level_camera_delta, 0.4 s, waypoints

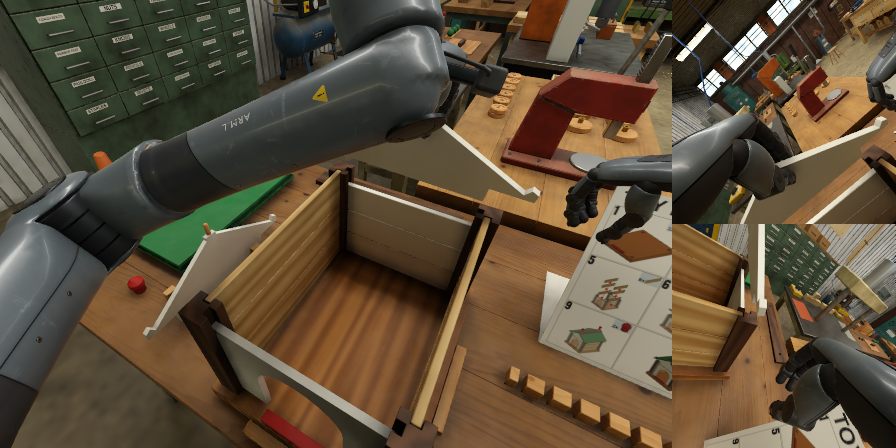R 376 326 348, 0 100 0, -43 0 90, 23, tips 16 27 124, 25 67 125, 6 66 124, -14 66 121. L 124 195 408, 11 95 29, -54 30 -79, 3, tips 17 -36 123, 24 -57 125, 6 -56 124, -13 -54 121. Base. Head 0 43. Camera 569, 0 68 73, 100 0 0

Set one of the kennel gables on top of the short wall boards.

R499500500500499500501t500500500i500500500r500500500 L500508500500500500497t506460478i498525488m500511494r501508496 B500500500
